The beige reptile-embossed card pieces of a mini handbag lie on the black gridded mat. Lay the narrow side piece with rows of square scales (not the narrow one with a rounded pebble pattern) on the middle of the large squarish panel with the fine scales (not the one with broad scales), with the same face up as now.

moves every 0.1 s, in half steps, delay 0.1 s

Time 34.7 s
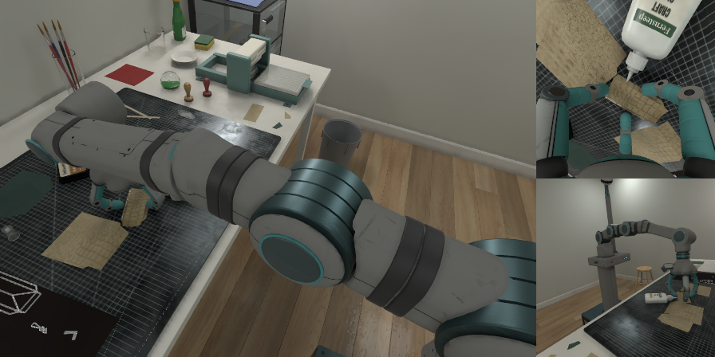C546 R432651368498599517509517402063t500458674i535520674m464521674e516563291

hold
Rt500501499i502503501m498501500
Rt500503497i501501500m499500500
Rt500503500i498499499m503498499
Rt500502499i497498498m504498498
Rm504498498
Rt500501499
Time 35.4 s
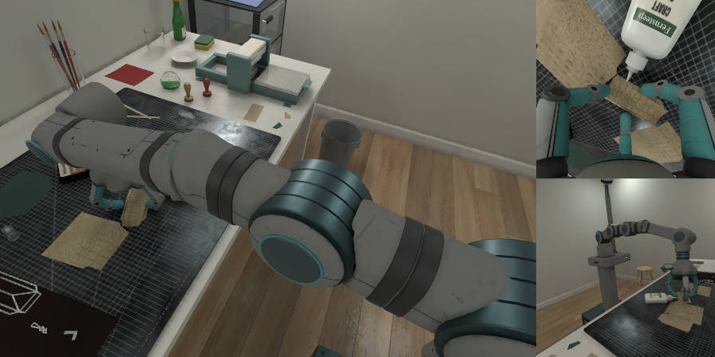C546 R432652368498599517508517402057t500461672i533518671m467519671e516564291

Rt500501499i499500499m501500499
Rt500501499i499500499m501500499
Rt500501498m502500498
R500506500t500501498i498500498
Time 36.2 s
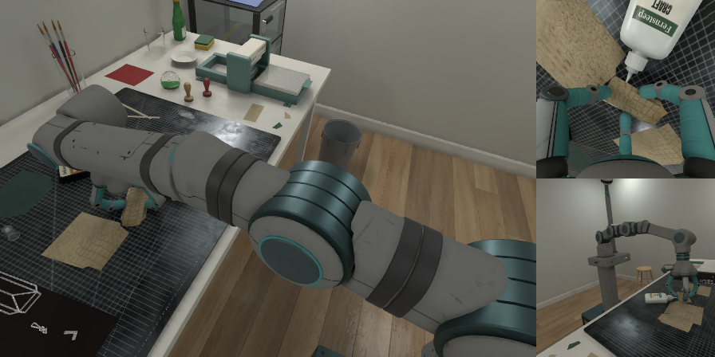C546 R432653368498599517508517402054t500463669i532518668m468518668e516564291

Rt500501499
Rt500499498i501502498m499501498
Rt500501498i501501500m500501500
R501502498t500500499i499500499m502500499
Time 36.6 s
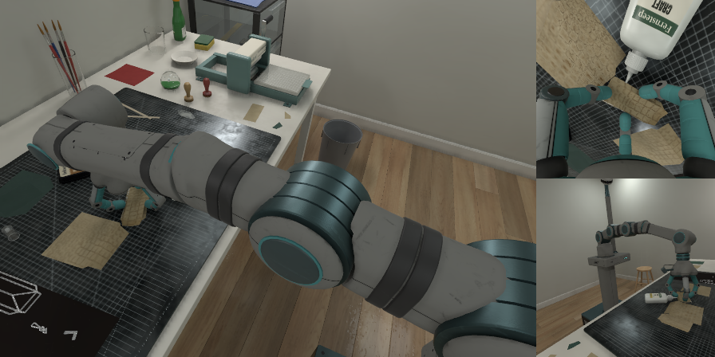C546 R432653368498599517508517402054t500463667i532518667m467518667e516564291

R501498498t500501500i498500500
R500494497
R498484499i498500499
R497476498m502499499
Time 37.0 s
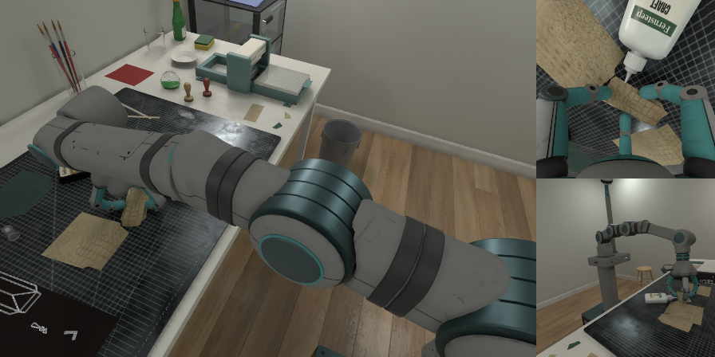C546 R432652367498599517508517402054t500464667i532518667m468518667e516562290

R497472498t500500498i499500497m501500497
R498468496t500501499i498499499m502499499
R500474497t500501499
Rt500500499i499500500m501501500
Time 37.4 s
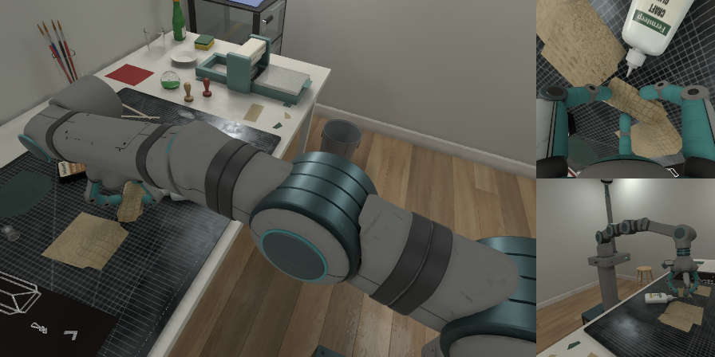C546 R431646367498598517508517402053t500465666i532518666m468518666e517559290

R500500500t500500499i497499498m503499498
hold
Rt500499501i499500498m501500498
Rt500499499
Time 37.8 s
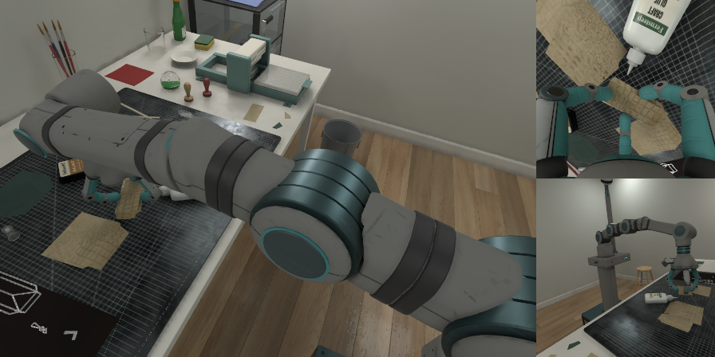C546 R431645367498599517508517402052t500465665i531517665m468517665e517559290

R495500494501496498500m501501498
R484498478501486498500t500500499i499501499
R474496465503478500500
R468494460504472498500i498501499m502500499
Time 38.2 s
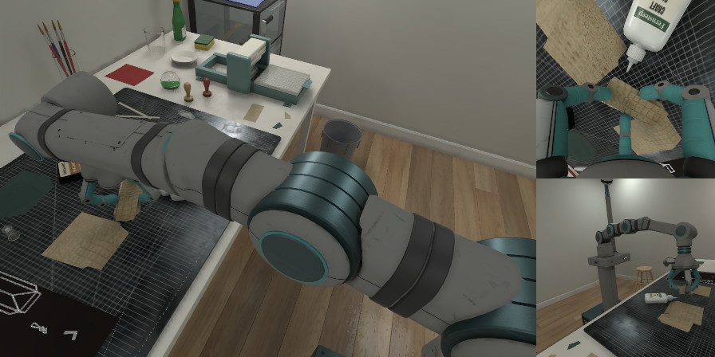C546 R429645364498598518516518403054t500464664i532518664m468518664e516558287

R466496456504470498500i498500499
R466498456504470498500m503500499
R466496456504470498500i498499499
R464498455504468498500i497499499
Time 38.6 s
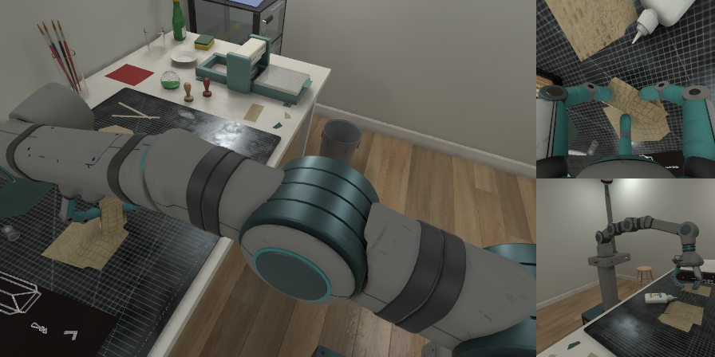C546 R422645354495598520538520410053t500464664i532519664m468518664e513556282

R464500455503470500500
R468506457501474498500
R473514464501480498500m503499499
R481524475500490500500
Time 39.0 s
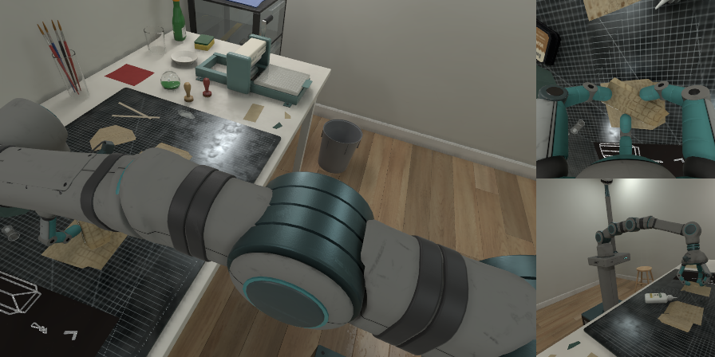C546 R414645344492598521557521421053t500464664i531518664m468518664e511558277

R490528487
R497524498
R500514500
R500506500i497499499m503500500
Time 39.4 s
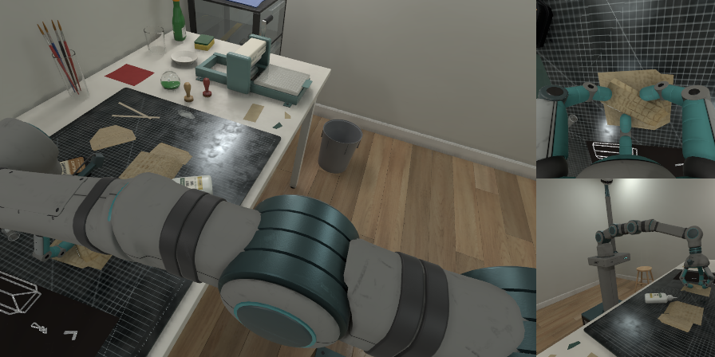C546 R412651342492598520559521422053t500464664i531518664m469518664e510562277

hold
hold
Rm503499499
R500496500t500496508i503503511m496503511
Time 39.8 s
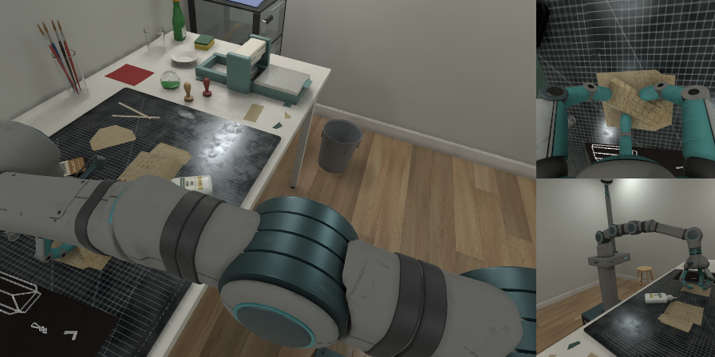C546 R412651341492598520559521422052t500464664i531518664m469518665e510562277

R500492500t500495510i505504513m495504513
R500486500i506504512m495504511
R500484500i503501503m497501503
R502478501i501500498m498500499
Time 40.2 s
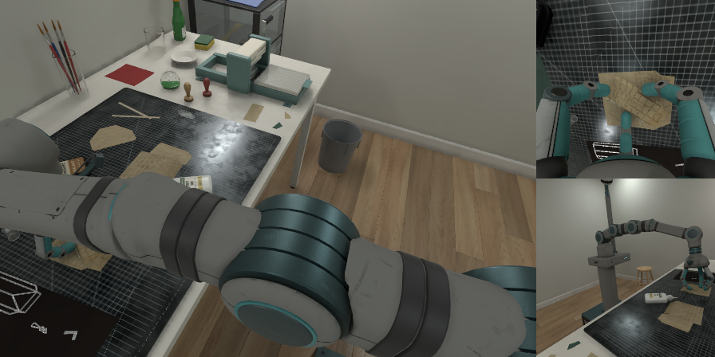C546 R412649341491598520559521422065t500459674i537522678m463522678e511560277

R503460500m500499497
R508442496t500498500
R517426491t500498501
R525420487
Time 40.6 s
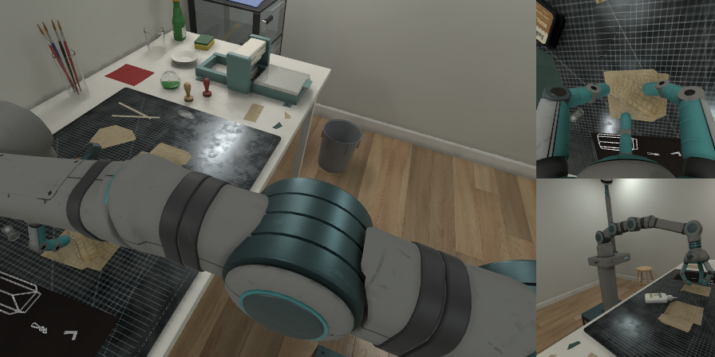C546 R413639341491597520559522422065t500458674i537522675m463521675e513549276

R534422483
R535436481
R529454485
R521474489500500497500
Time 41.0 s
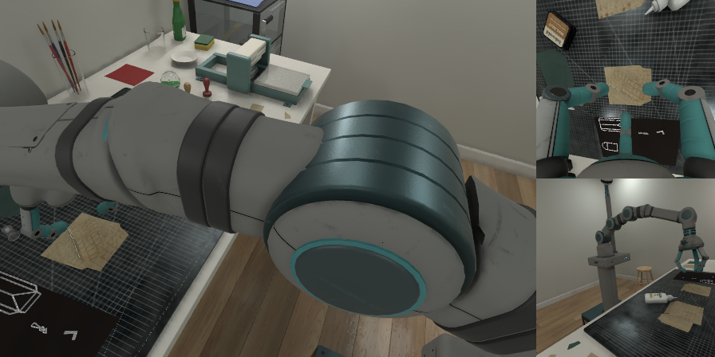C546 R420623337491597521559522422066t500457675i537522675m463521675e520532273

hold
hold
hold
hold
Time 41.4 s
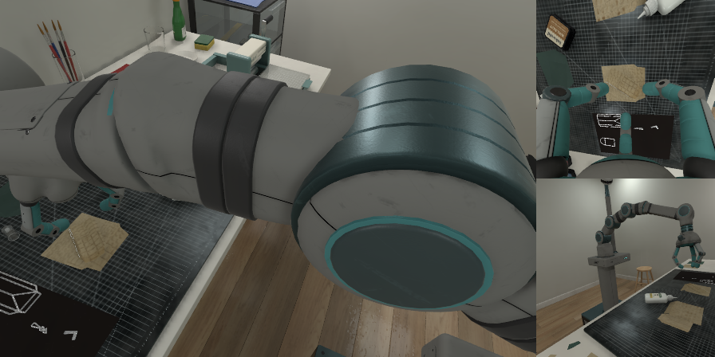C546 R422621336492597521559522422066t500457675i537522675m463521675e521530272

hold
hold
hold
hold
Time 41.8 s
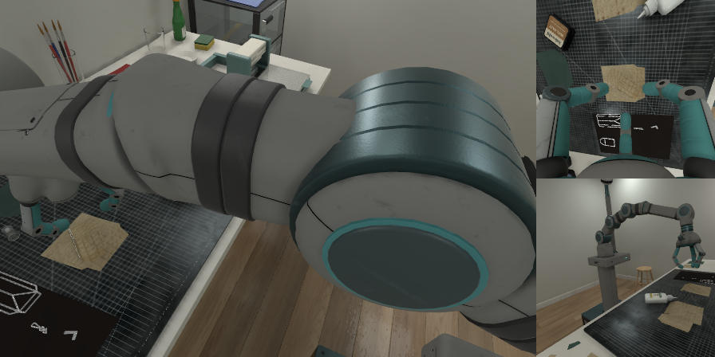C546 R422621337492598521559521422066t500457675i537522675m463521675e520530272

hold
hold
hold
hold
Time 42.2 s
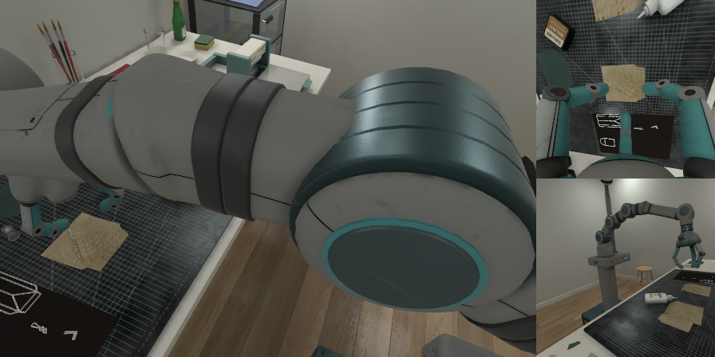C546 R422621337492598521559521422066t500457675i537522675m463521675e520530272

done
